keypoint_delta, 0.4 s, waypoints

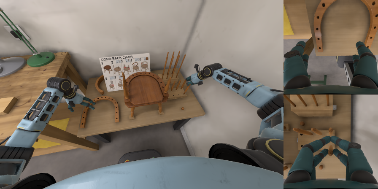R 375 548 510, -8 90 43, 98 0 17, 0, tips 19 -6 130, 19 7 131, -19 12 131, -19 -13 131. L -388 557 298, 0 100 0, 99 0 14, 112, tips 19 66 131, 19 -66 131, -19 -66 131, -19 66 131. Base. Head -8 54. Camera 717, 0 81 58, 100 0 0

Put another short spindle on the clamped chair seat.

R467363498498501500498501500t500502500i500497499m500494498r500506498 L500500500 B500500500
